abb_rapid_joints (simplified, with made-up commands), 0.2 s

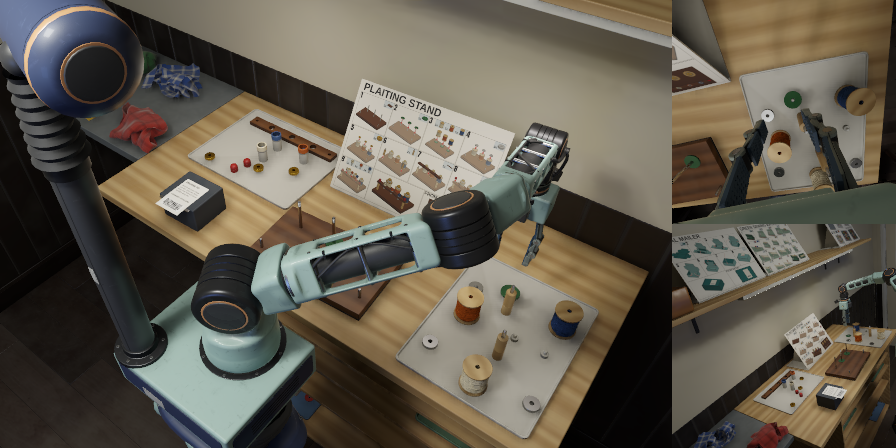R joints -122 -67 -114 73 -59 76 2, 577 -258 149, 0 1 -100, 8 -100 -1, 58. Torso joints 442. Base. Camera -345 -496 1103, 56 43 -71, 60 -80 -1
MoveAbsJ [-121.7,-66.6,-113.9,73.4,-59.2,76.1,1.5], v10, fine, tool0;
g_MoveTo 57.9;
Set_torso [441.9];
Set_base [0.0,0.0,0.0];

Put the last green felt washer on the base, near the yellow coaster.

MoveAbsJ [-122.3,-68.3,-114.9,70.3,-60.3,75.8,-0.6], v150, fine, tool0;
Set_base [-0.1,0.1,0.0];
